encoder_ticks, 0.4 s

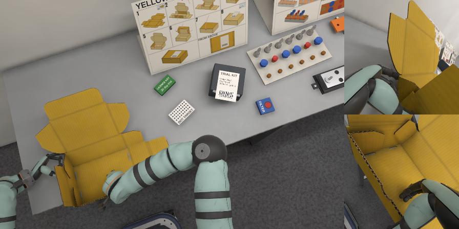R joints 93 44 -100 118 84 -70 109, 377 -47 877, -39 -2 -92, 90 22 -38, 67, tips 13 -6 104, 16 74 105, 4 74 104. L joints 32 29 -17 78 119 -72 41, 516 102 898, -37 -90 -24, -92 32 24, 44, tips 12 2 105, 17 -82 105, 4 -28 71. Torso joints 261. Base. Camera 281 -213 1932, 26 -9 -96, -34 -94 0
3104,2544,912,3386,3004,1254,3293,67,13,-6,104,16,74,105,4,74,104,2412,2383,1860,2933,3400,1229,2509,44,12,2,105,17,-82,105,4,-28,71,261,0,0,2048

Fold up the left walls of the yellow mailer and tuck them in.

3094,2538,908,3371,3013,1263,3274,70,13,-4,105,18,80,105,4,78,106,2307,2392,1880,3094,3328,1314,2508,44,13,2,105,17,-80,106,4,-28,71,261,0,0,2048
